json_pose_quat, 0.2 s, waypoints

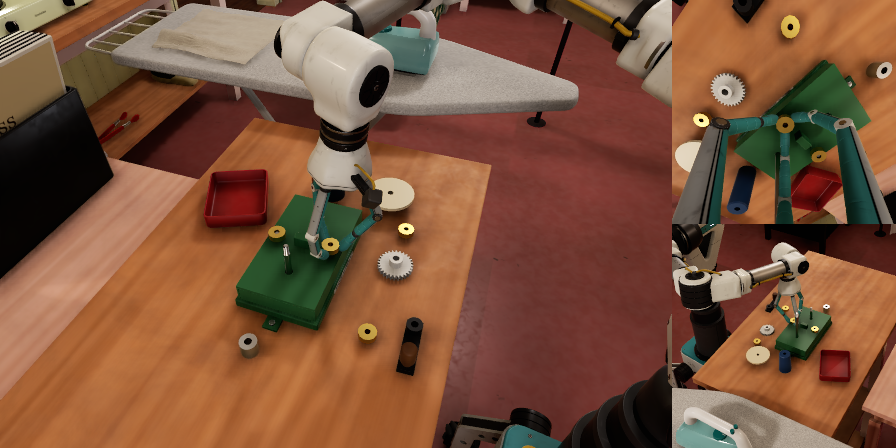R 516 -18 63, 10 1 -100, 91 40 9, 21, tips 0 -16 198, 17 8 200, -13 10 199. Camera 286 424 598, 32 -64 -70, -90 -44 -1
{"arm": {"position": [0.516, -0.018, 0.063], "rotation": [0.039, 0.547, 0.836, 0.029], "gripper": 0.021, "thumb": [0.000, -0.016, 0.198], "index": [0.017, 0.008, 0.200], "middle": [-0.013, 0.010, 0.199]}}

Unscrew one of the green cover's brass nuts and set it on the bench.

{"arm": {"position": [0.516, -0.017, 0.066], "rotation": [0.045, 0.430, 0.902, 0.028], "gripper": 0.006, "thumb": [0.000, -0.001, 0.194], "index": [-0.007, -0.004, 0.191], "middle": [0.006, 0.000, 0.191]}}
